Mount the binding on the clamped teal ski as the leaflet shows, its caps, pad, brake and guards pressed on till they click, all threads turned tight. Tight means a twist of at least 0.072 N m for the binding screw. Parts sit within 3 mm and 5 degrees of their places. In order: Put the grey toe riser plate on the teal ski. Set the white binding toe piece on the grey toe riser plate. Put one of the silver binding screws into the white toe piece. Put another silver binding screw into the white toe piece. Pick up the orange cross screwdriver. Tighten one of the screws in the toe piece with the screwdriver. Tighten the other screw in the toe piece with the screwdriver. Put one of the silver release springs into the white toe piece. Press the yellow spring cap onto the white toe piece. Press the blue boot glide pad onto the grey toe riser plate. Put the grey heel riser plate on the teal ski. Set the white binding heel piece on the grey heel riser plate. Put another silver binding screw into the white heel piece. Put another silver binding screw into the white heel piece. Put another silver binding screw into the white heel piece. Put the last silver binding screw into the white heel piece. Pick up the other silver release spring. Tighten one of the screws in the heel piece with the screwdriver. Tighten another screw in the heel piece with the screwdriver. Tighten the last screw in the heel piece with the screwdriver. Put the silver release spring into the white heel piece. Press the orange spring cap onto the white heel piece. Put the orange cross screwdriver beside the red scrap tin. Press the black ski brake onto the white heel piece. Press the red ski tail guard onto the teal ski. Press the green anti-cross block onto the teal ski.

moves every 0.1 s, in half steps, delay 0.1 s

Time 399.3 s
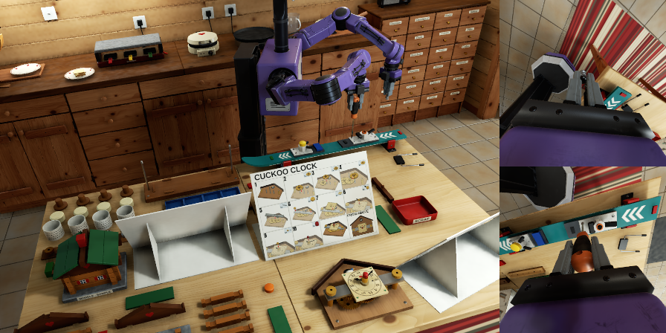C535 R599716663501600503600499498033e559660588 L653731723500600500558500418012e607656787

R503508500500658500500
R503508500500658500500
R503508500500658500500
R502508501501658498500
R502508501500658500500e506512499
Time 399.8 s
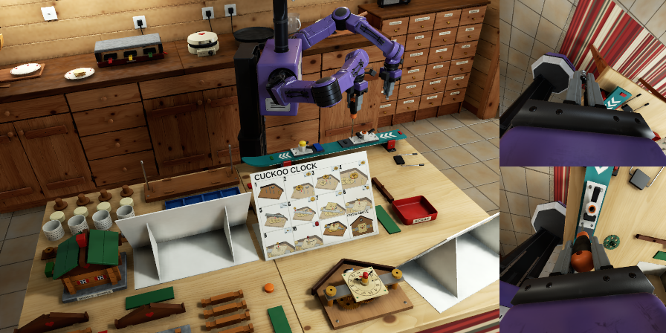C535 R599716663503600501541499409033e560662588 L653731723500600500558500418012e607656787

R502508501500658500500
R504508501500658500500
R504508501500658500500
R504508501500658500500
R504508501500658500500
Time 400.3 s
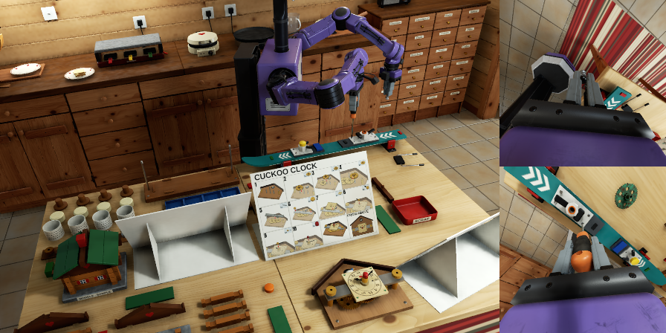C535 R599716663503600497445499416033e563664589 L653731723500600500558500418012e607656787

R506510499500658500500
R506508499500658500500
R506506499500658500500e505524496
R506502499500650500500
R506496499500608500500
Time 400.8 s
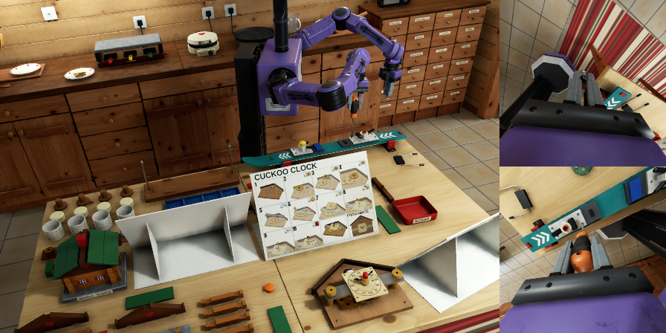C535 R599716664499600496401500513033e565666590 L653731723500600500558500418012e607656787

R504492498502550501500
R503490500500472500500
R500494500500408500500
R500498500500368500500
R500502500500352500500
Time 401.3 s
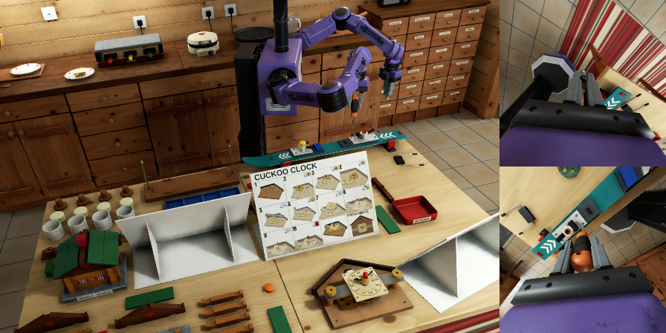C535 R599715664499600497401500516033e565667590 L653731723500600500558500418012e607656787

R503502500500346500500
R501502498500344500500
R501502498500344500500
R501502498500344500500
R503502500500344500500
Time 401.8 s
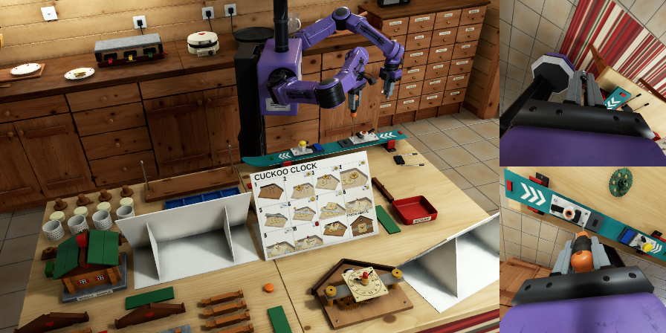C535 R599715663503600497441499419033e563663590 L653731723500600500558500418012e607656787

R504500498500344500500e480492490
R504502498500344500500
R504502498500344500500
R504502498500344500500
R503502500500344500500
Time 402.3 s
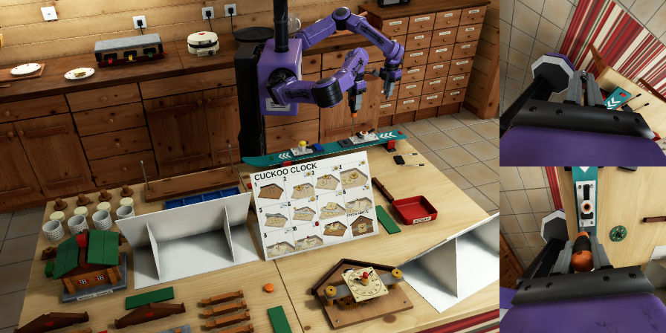C535 R599715663504600501547499412033e560662588 L653731723500600500558500418012e607656787

R506502499500344500500
R506500499500344500500
R506502499500344500500e491492498
R504502501500344500500
R504502501500344500500
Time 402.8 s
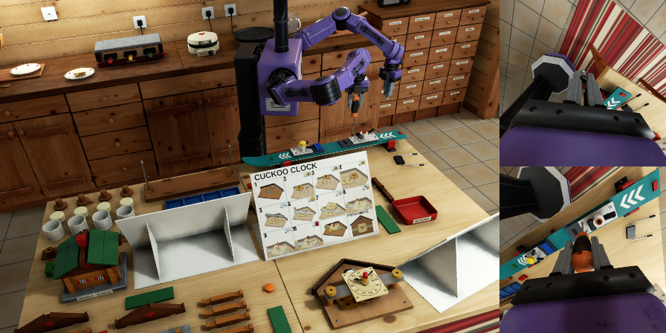C535 R600715663501600503599499514033e559660589 L653731723500600500558500418012e607656787

R503502502500344500500
R503502502499344502500
R503502502499352502500
R504500501500392500500
hold
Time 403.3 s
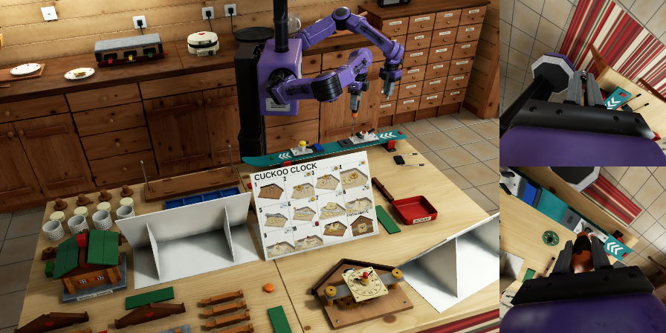C535 R600715663498600502544499590033e560657590 L653731723500600500558500418012e607656787

R503502500
hold
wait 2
R501504498
R501508498
R501514498499498502500
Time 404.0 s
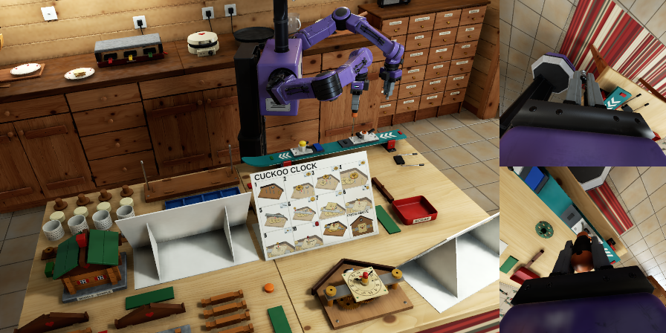C535 R600715663498600502528499596033e560656590 L653731723500600500558500418012e607656787

R503516500499506502500
R503514500500548500500e494512491
R503510500500598500500
R502508497500634500500
R502508497502650501500
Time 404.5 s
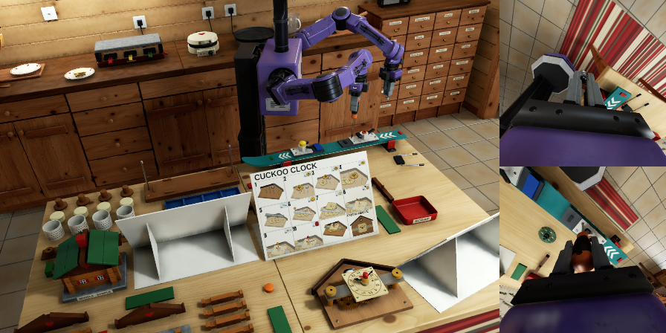C535 R599716663498600502548500588033e561658590 L653731723500600500558500418012e607656787

R502508497502656501500
R503508500500658500500
R503508500500658500500
R503508500500658500500e493512492
R503508500500658500500e496514492
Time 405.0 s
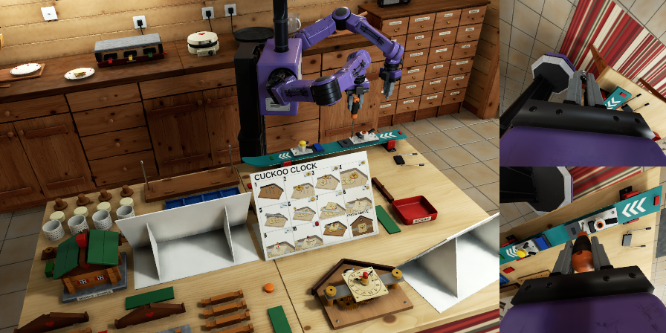C535 R599716663501600503600499498033e560660588 L653731723500600500558500418012e607656787

R503508500500658500500
R503508500500658500500
R503508500500658500500
R503508500500658500500
R503508500500658500500
